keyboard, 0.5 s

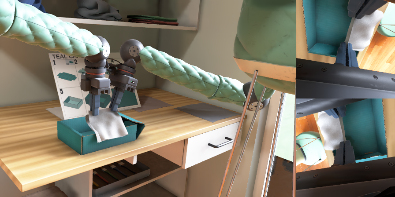R -102 297 986, -26 94 -23, -67 0 74, 2. L -160 300 935, 0 100 1, 67 1 -74, 4. Base. Camera 1221, 2 25 97, 100 -7 0

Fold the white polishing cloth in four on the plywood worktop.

R> d16 r54 s10 x1 L> d16 r54 s10 x1
